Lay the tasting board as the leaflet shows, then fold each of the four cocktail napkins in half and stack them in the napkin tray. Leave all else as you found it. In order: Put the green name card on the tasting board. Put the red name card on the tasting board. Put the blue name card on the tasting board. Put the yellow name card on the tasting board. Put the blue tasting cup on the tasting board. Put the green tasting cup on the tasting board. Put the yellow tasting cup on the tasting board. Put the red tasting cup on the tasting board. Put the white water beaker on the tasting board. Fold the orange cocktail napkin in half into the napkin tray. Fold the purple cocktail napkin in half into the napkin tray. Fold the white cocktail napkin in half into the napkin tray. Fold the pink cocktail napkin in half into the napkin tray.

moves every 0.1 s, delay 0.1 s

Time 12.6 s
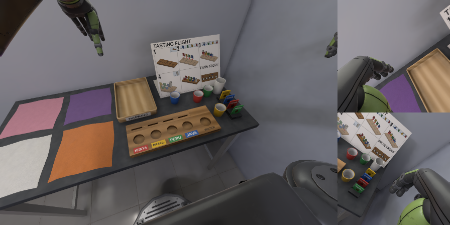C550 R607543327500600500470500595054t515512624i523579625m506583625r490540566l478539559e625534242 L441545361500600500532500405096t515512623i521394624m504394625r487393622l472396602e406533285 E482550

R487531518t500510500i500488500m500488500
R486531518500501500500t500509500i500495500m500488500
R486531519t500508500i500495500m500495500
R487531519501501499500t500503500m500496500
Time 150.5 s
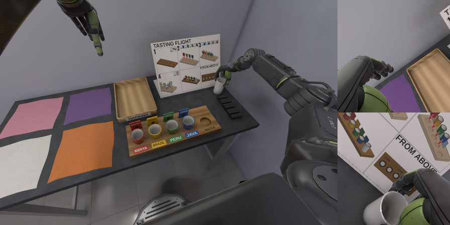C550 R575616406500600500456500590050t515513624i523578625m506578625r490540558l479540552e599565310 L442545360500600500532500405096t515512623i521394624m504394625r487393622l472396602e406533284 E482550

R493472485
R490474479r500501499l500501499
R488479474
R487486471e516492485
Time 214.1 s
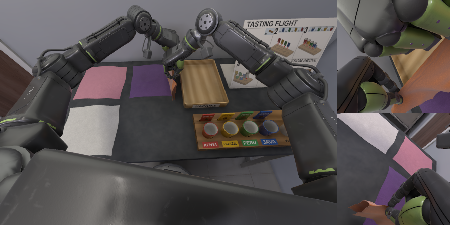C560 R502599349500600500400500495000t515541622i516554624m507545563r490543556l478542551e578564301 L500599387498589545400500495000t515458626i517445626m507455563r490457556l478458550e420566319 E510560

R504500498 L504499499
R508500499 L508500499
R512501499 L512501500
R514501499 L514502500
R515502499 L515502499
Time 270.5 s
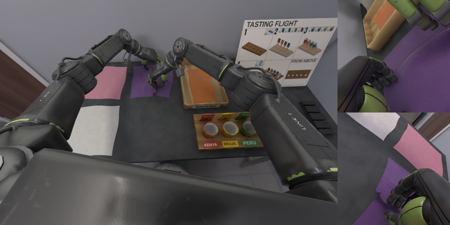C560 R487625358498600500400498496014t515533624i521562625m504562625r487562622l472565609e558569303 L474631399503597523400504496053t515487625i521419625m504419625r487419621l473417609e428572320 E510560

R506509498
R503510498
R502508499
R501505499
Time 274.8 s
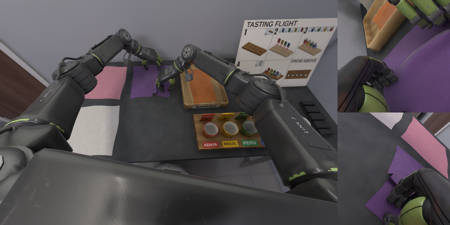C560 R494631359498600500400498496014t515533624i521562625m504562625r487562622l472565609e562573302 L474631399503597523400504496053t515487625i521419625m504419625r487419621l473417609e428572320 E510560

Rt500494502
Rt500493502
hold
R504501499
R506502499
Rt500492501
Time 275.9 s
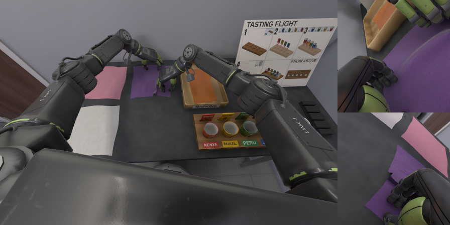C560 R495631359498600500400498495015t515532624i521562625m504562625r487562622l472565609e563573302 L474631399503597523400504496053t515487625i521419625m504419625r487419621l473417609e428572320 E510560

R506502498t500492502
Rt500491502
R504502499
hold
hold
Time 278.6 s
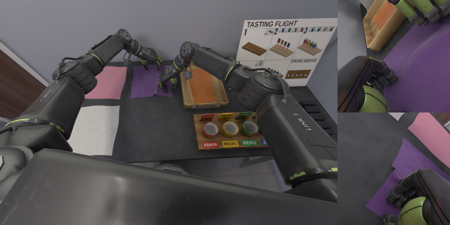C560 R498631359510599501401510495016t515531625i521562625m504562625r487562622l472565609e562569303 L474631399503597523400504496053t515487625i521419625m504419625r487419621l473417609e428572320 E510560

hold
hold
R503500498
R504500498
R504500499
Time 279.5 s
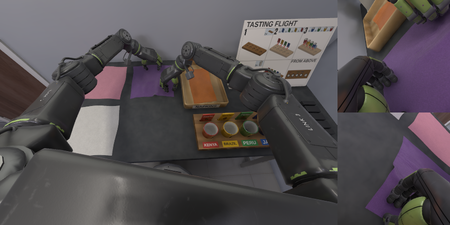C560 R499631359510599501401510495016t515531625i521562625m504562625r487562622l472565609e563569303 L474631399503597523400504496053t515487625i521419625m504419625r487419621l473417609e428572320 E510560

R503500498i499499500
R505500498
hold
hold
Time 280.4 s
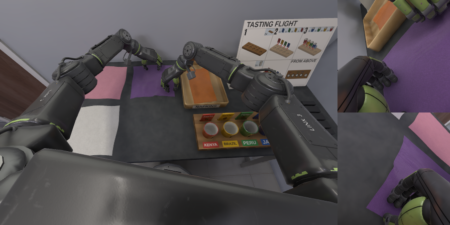C560 R501631359510599501401510495016t515531625i521562625m504562625r487562622l472565609e564569303 L474631399503597523400504496053t515487625i521419625m504419625r487419621l473417609e428572320 E510560

hold
R502500498
hold
R501497499 L501498498
R501493499t500495499i500505500m500505500r500506500l500505500 L501497498
R499489498t500483500i500519501m500516500r500513500l500516500 L501496498
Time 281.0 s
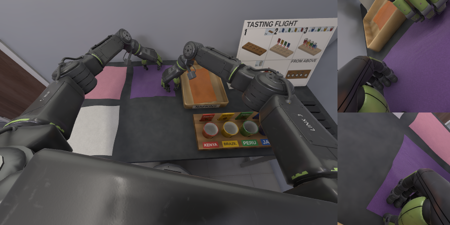C560 R501630359510599501401510496017t515530625i521561625m504563625r487564622l472566609e564568303 L474631399503597523400504496053t515487625i521419625m504419625r487419621l473417609e428572320 E510560

R496488498t500472500i500528501m500528500r500528500l500523500 L500495497
R492490498i500524500l499521499 L500494497
R489494497l501512498 L500495498t500506500i500494500m500494500r500494500l500494500
R488496498l501505498 L501496499t500511500i500489500m500489500r500489500l500490499
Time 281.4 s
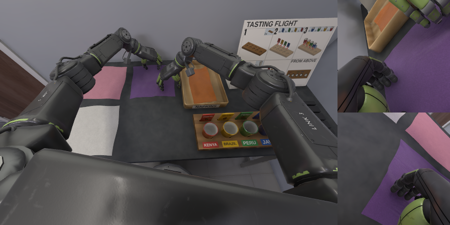C560 R498627359511599501401511495071t515504625i521590626m504590625r487591622l471591609e563567304 L474629399503597523400504496055t515488625i521418625m504418625r487418622l472415610e427572320 E510560

R488497498 L501496500
R487498498501501502500 L502496500501499500500i500495500m500495500l500496499
R487499498502501503500 L501497499502499500500
R487500497502501503500 L500498499502499500500
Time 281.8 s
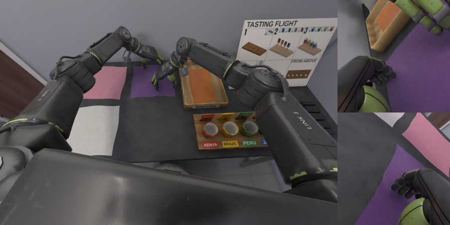C560 R492627358508600502400508496074t515502625i521591625m504591625r487591622l472593608e559567304 L474628400502597524400504495074t515498625i521409625m504409625r487408621l472407608e426572320 E510560

R487500497502501503500 L501498501503498500500
R488500497502501503500 L501499501
R488500498502502503500 L501499501502499501500
R487500498502502503500 L501498502503499500500
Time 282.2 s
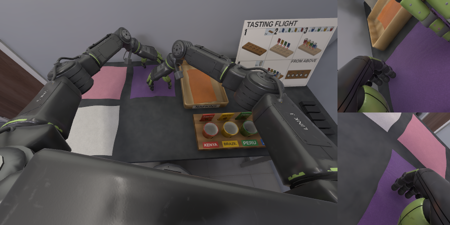C560 R486627358504600504400504499074t515502625i521591625m504591625r487591622l472593608e558569303 L474629401502596527400504493074t515498625i521409625m504409625r487408621l472407608e425572319 E510560

R487500498502501503500e494499500 L501498501503498500500
R487500497502501503500e495500500 L500499501502498500500
R488499498503501503500 L500499501502499500500
R490499498502501503500 L501498501502499500500
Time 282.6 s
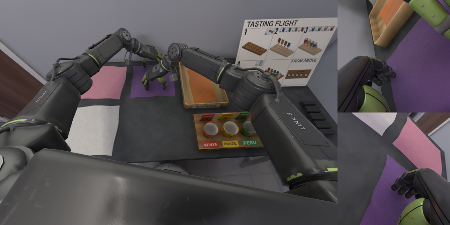C560 R480627358500600507400500501074t515502625i521591625m504591625r487591622l472593608e556569304 L474628403501595531401504491074t515498625i521409625m504409625r487408621l472407608e425572319 E510560

R492500498502501502500 L501499500502499501500
R496502498501501501500 L501499500
R499502498 L501499499501499500500
L501498499
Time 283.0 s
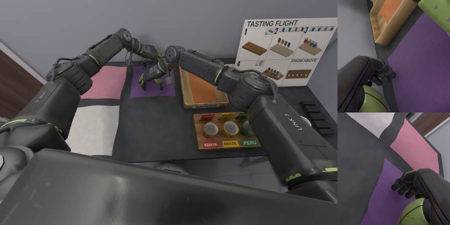C560 R477628358498600509400498502074t515502625i521591625m504591625r487591622l472593608e555570303 L475628404500594533401504489074t515498625i521409625m504409625r487408621l472407608e424573319 E510560

R501500498
hold
R501499499
hold
hold
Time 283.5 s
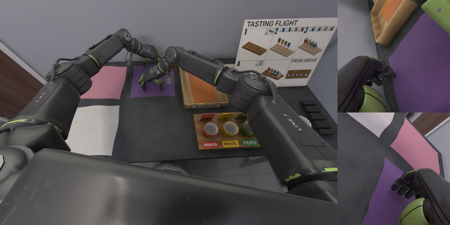C560 R477628358498600509400498502074t515502625i521591625m504591625r487591622l472593608e555570303 L474628404500594533401504489074t515498625i521409625m504409625r487408621l472407608e424573319 E510560

R501501498500498500500 L500501497
R501503497500496501500 L500503497
R500504498 L500504498
R500503499 L501503498
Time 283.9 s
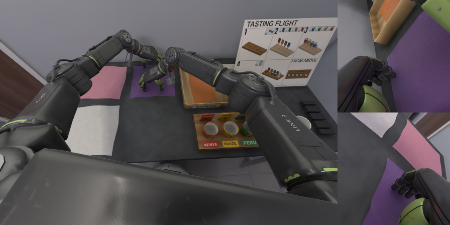C560 R477630358497600509400497498074t515502625i521591625m504591625r487591622l472593608e554571303 L474630403500594533401504489074t515498625i521409625m504409625r487408621l472407608e424573318 E510560

R501502499 L501502498
R501502498 L501501498
R501501498 L501500498
R501501498 L500501498t500499500
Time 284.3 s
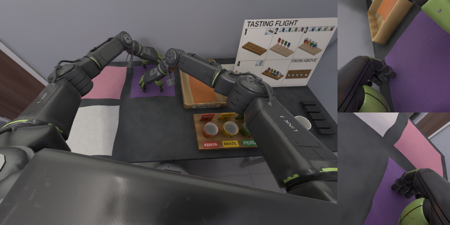C560 R477631358497600509400497498074t514502625i521591625m504591625r487591622l472593608e554572303 L474631403500594533401504489075t514498624i521409625m504409625r487408621l472407608e424574319 E510560

L500501499t501499500
Ri500499500r500496500l500496501 Lt501500500r500502500l500501501
R501501499500500500500t501507500i500496500m500498500r500494500l500494502 Lt501493500i500504500m500502500
Rt501504500i500497500m500497500r500498500l500498501 Lt501484500i500508500m500505500r500503500l500503501
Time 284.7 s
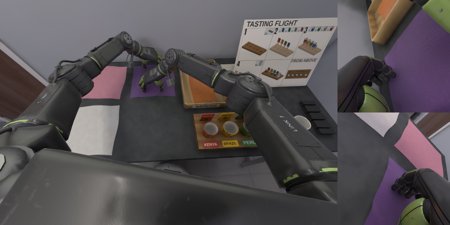C560 R477631358497600509400498498073t514502624i521590625m504591625r487588622l472590609e553572303 L474631404500594533401504489074t514498624i521410625m504409625r487410621l472408608e425574319 E510560

Rt501512500i500494500m500496500r500497500l500497501 Lt502470498i500515500m500509499
Rt501505500i500498500m500497500r500500499l501500500 L501500499500500499500t503466496i499516499m500510499r500503500l500501500
R501501499500501501500t501516500i499493500m500496500r500495500l500495500 Lt502505500i500496500m500500501
Rt502531497i499485499m500492499r500495500l500495500 Lt500518501i500492500m500498501r500503500l499498499
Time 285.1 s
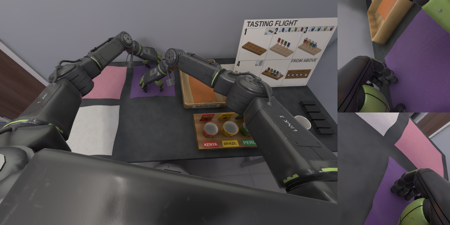C560 R477631358498600509400498499066t514505624i521585625m504586625r487586621l473587609e553572303 L474631404500594533401504489036t516472623i520424625m504418625r488413621l473414610e425574319 E510560

Rt503540493i499480498m500489499r500495500l500495500 Li501489500l499497499
Ri500484498m500489499r500493500l500494500 L499501498500499500500t500512500i500499500m500501500r500503500l500501500
R499500498t500482502i501511501m500503501r500502500l500503500 Lt501508500i500502500l499499499
Rt498474505i501514501m500503501r500500501l500501500 L498501498t501503500i500505500m500503500r500503500l499499499
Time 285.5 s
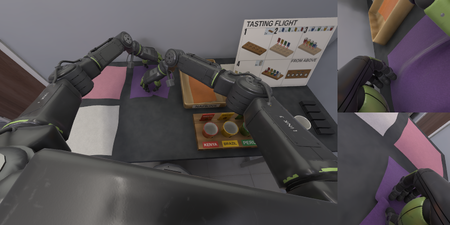C560 R477631358497600509400497499020t517537620i520568624m504576625r487579622l472581610e553572303 L475631403501594533401505488057t514488624i521415625m504416626r488416621l473417611e425574319 E510560

R502500498500501501500t498475504i501519501m500505501r500503500l500503500 Lt502494500i500502500m500501500r500505500l499501498
Ri500506500m501500500r500499500l500498500 L499501498500499499500t502483499i500506500m500504499
R503501499500501500500t500490501i500499500m500499500 Lt503471495i500512499m500507499r500504500l500502498
Ri500494500m500498500r500497500l500497500 Lt503470493i500513498m500508498r500503500l500502499
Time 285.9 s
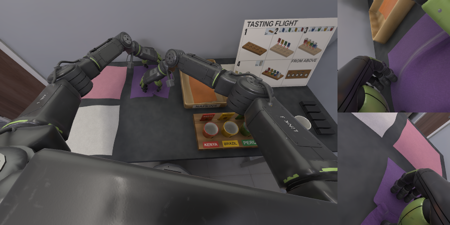C560 R477631358497600509400497500049t514518624i521583625m504580625r487581622l472582610e554572303 L474631404501594533401505487039t514476623i521423625m504421625r488421621l473419609e424574318 E510560

R504501500500501500500r500498500 Lt501510501i500499500m500501500r500501500l500501500
Rt501497500i500495500m500497500r500497500l500498500 L500500499500499500500t499520504i500497501m500500501r500501500l500501500
Rt501505500i500498500m500498500r500495500l500496500 Li500495501r500501500
R503502499500501500500t501515498i500494500m500496499l500496500 Lt500509502i500500501m500502501r500503500l500502500
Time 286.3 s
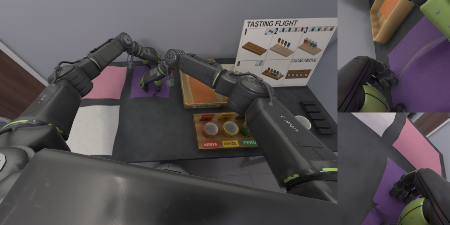C560 R477631358497600509400497501044t515518624i521577625m504577625r488577622l472579610e554572303 L475631404501594533401506487038t514477623i521424625m504423625r488422622l473420609e424575318 E510560

Rt502526494i499488498m500493498r500496500l500496500 L498501498500499500500t501507501i500501500l500502500
R500501498500501501500t503528492i499486497m500492498r500497500l500496500 Lt501504501i500501500m500501500r500504500l500505500
Rt500491502i500501501m500499501r500499500l500499500 L498501499500499499500t501497500i500503499m500501499r500506500l500506500
Rt499482505i501505502m500501502r500499500l500499500 Lt502491499i500505499m500503499
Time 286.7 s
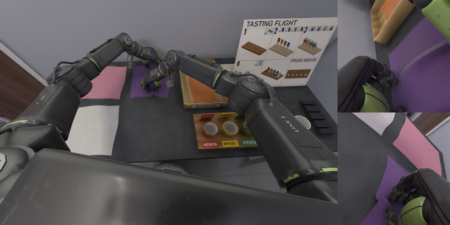C560 R477632358496600509400496502013t517540620i520565623m504570624r488573622l472574610e555573303 L474631404501594533401507486037t514477624i521425625m504425625r488427622l473425609e423575318 E510560

R501499499500501501500 Lt502481495i500510498m500505498
Rt499490501 L501501498500499500500t503473491i500514497m500508498l500502500
R504501500500501500500t499491501 Lt500509502i500499501m500501501r500498500l500498500
Lt499518505i500494502l500498500
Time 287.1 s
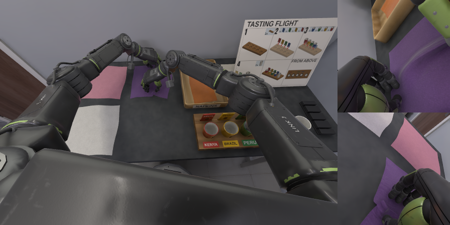C560 R477631358496600509400495503030t515527623i521572626m504572626r488572622l472574610e556573303 L474631403501594533401507485009t516458619i521436623m504432624r488430622l472428609e423575318 E510560

Rt499491502 Li500490503
Rt500491502 Lt500512502
Rt500491502 L499501499500500500500t501510501i500499500
R503500499t500490501 L498500499i500503499m500501500r500501500l500501500
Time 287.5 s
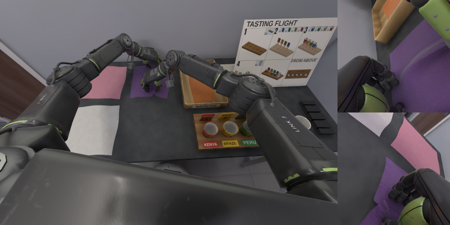C560 R476631358495600509400495504033t515524624i521572626m504572626r488572622l472574610e555573303 L475631404502594533401507485030t514473624i521427626m504429625r488428622l472426609e423575318 E510560

R503497499 Lt501508501
R503492500 L499498499t501507502
R501487499t500499500 L499497498t501507502r500501500l500501500
R501484498t500505500 L499496498t501513501i500494500m500494500r500494500l500494500
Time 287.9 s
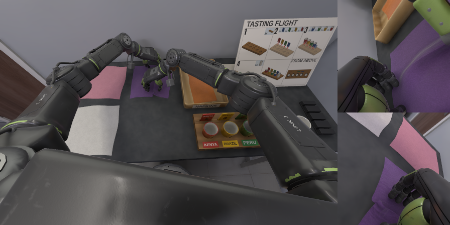C560 R477628358496600509400496504041t515516625i521572626m504572626r488572622l472574610e556571303 L474630403502594533401507485034t515479625i521430625m504430625r488429622l472427609e422575317 E510560

R502484498t500506500 L500495498t501512500r500494500l500494500
R505487498500499499500t500512500i500494500m500494500r500495500l500490500 L500493498
R509492497500498497500t500507500 L501493498t500498499
R512495496499498496500t500507500i500494500m500494500r500494500l501495499 L501494499t500494499
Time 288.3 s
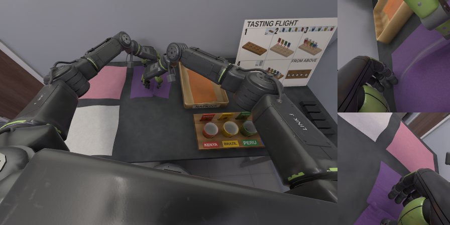C560 R479623357498600509400498502027t515526625i521567626m504568626r488569622l472567610e559568304 L474629403502594533401507485050t516489625i521424625m504424625r488423622l472421609e422574317 E510560

R514498496499498496500t500502499i500499499m500499499r500494500l501498499 L501494499t500494500
R514499496499498496500t501511497i499495499m500497499e504493501 L501494499
R514499496499498495500t500503500i500497500m500497500l500499500 L501494498t499498500
R514498496499497495500t501511497i500494499m500497499 L501494498
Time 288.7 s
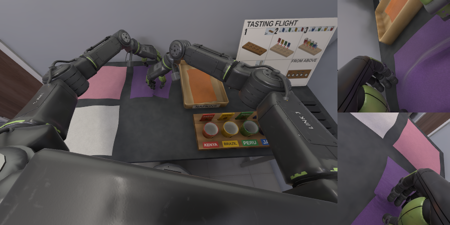C560 R485623356505600507400505499015t516534623i521563625m504564625r488563622l473565609e561565304 L474627403502594533401507485045t515483625i521424625m504424625r488423622l472421609e421573317 E510560

R513499495499497495500t502523491i500488496m500493498 L501495498
R511502496499498496500t500503499i500498500m500499500 L501495498
R508507497t500506498i500496499m500497499 L501494499
R505510498t499486505i500505502m500503502 L501494499
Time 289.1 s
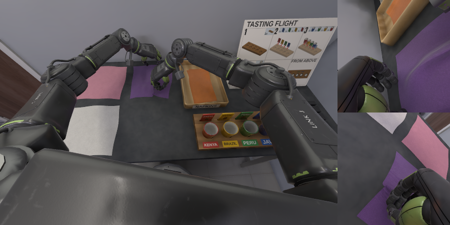C560 R490625355510599506401510496001t516543621i521557624m504560624r488563622l473565609e563565304 L474625403502594533401507485044t515482624i521424625m504424625r488423622l472421609e421573318 E510560

R502510499m500502501 L501495498
R501508499
R500506498 L500497498
R501504498
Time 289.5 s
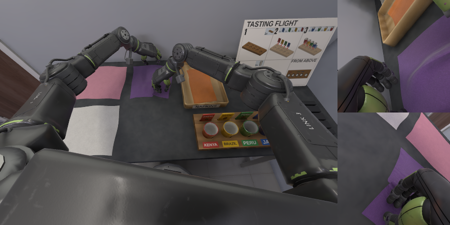C560 R490629355510599506401510496015t515532624i521562625m504562625r488563622l473565609e562568303 L474624403502594533401507485044t515482624i521424625m504424625r488423622l472421609e420572318 E510560

Rt500499500
R501499499
hold
hold
R500501498
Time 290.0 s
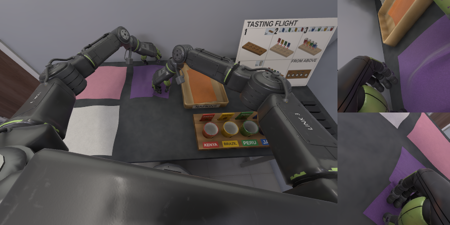C560 R490630355510599506401510496015t515532624i521562625m504562625r488563622l473565609e562568303 L474624403502594533401507485044t515482624i521424625m504424625r488423622l472421609e420572318 E510560

R501502498
R502503499
R503502500
R504500500
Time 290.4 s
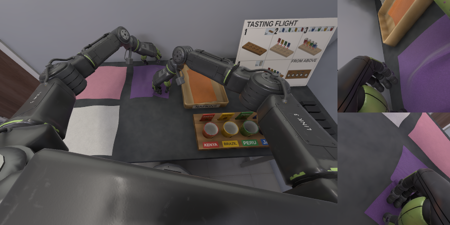C560 R490631355510599506401510496015t515532624i521561625m504562625r488563622l473565609e562569303 L474624403502594533401507485044t515482624i521424625m504424625r488423622l472421609e420572318 E510560

R506500500i500501500
R506500500
R507501501500500499500
R507501501
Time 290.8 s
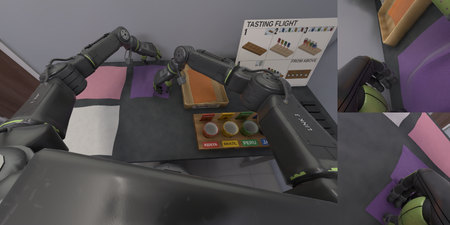C560 R492631356509599506401510496017t515532624i521564626m504562625r488563622l473565609e563569303 L474624403502594533401507485044t515482624i521424625m504424625r488423622l472421609e421572318 E510560

R508501501i499497500
R508501501 L501498499
R508501501
R508501501i500496499
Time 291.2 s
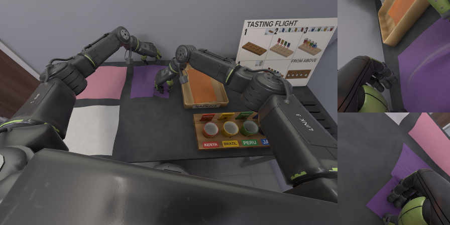C560 R494631356510599506401510496017t515532624i521564626m504562625r488563622l473565609e564569303 L474624403502594533401507485044t515482624i521424625m504424625r488423622l472421609e421572318 E510560

R508501501
R508501501i500496498
R507501501
R506500500
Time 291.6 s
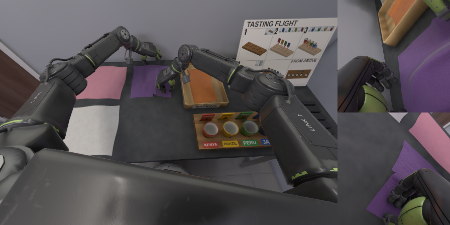C560 R496631357510599506401510496015t515532624i521561624m504562625r488563622l473565609e565569303 L474624403502594533401507485044t515482624i521424625m504424625r488423622l472421609e421572318 E510560

R506499500i500499500
hold
hold
Ri500500501
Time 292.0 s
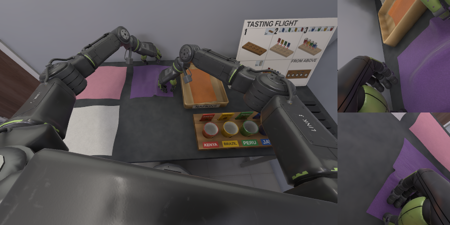C560 R497631358510599506401510496015t515532624i521560625m504562625r488563622l473565609e565569303 L474624403502594533401507485044t515482624i521424625m504424625r488423622l472421609e420572318 E510560

hold
Ri501501501
R501497499
R501493499i501502500
R501488498i500501500
R500486498t500495500i499506500m500505500r500505500l500505500
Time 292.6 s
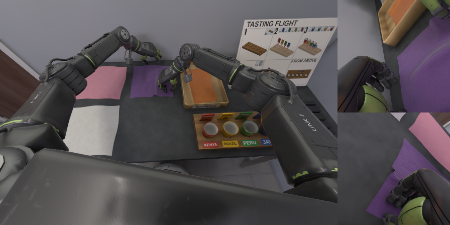C560 R497629358510599506401511496015t515532624i522561626m504562625r488563622l473565609e566568303 L474624403502594533401507485044t515482624i521424625m504424625r488423622l472421609e420572318 E510560

R497488498t500483500i499518500m500515500r500517500l500513500e497492502
R494491498t500479500i500521500m500521500l499520500
R491494498500500501500t500484500m500516500r500512500l500516500
R489497498r500508500
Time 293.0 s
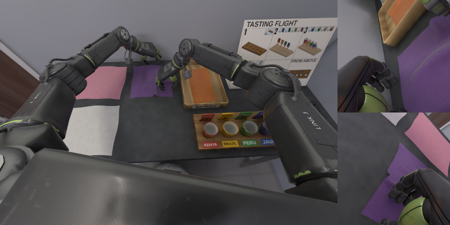C560 R495625357510599506401510496050t515515625i521580626m504579625r488578622l472581609e565565304 L474624403502594533401507485044t515482624i521424625m504424625r488423622l472421609e420572318 E510560

R487499498500501502500
R487499498501502503500
R488500498501502503500
R488499497501501503500
